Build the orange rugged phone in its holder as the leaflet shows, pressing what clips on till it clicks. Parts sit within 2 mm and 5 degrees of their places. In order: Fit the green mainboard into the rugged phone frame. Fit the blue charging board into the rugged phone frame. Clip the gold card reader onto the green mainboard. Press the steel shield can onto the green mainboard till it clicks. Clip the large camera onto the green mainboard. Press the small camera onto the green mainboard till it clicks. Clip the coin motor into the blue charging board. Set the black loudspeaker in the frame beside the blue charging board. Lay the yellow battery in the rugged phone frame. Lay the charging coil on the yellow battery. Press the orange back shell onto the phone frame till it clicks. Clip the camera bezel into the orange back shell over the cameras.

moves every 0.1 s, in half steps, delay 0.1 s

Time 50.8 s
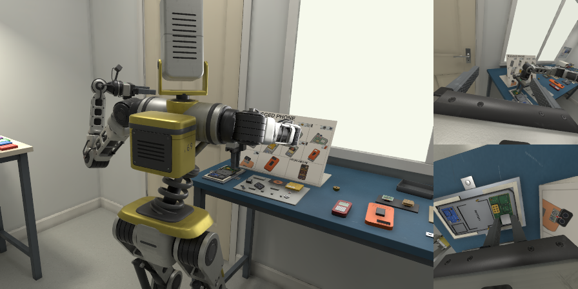C516 R530620588500600500556500583023e573566530 L435537595591507541541501409110e387602550

hold
hold
hold
R500506500
R500512500
R500518500
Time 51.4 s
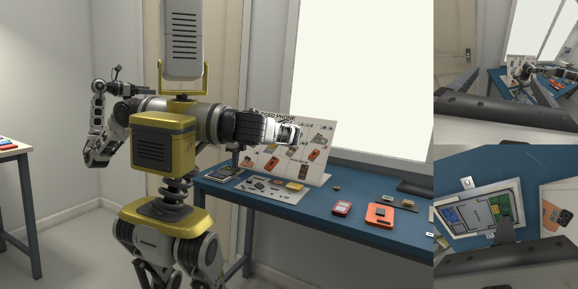C516 R530621588500600500556500583000e573566530 L435537595591507541541501409110e387602550

R498520500
R498528500
R500536500
R500538498
R498538498
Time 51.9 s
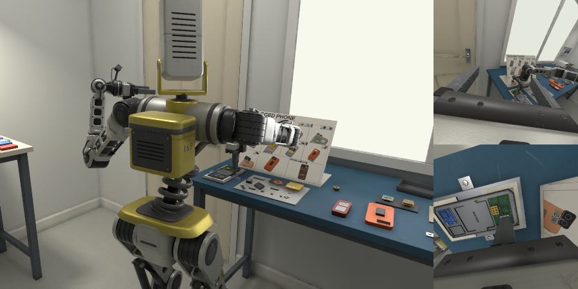C516 R530622588500600501556499583000e572567530 L435537594591507541541502409110e387602550

R498534498
R498526500
R498516500
R498504500
R498502500
hold
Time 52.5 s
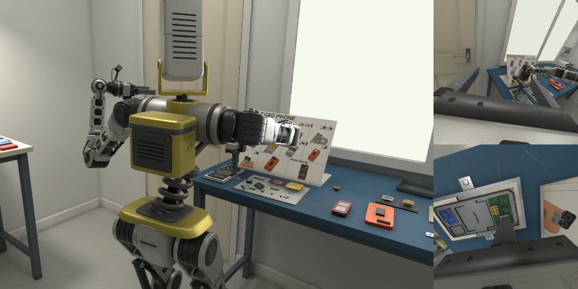C516 R530622589500600500556500583000e572567531 L435537595591507541541501409110e386602550

hold
hold
R500494500
R500484498
R500466498502500500500
R506454493508502500500
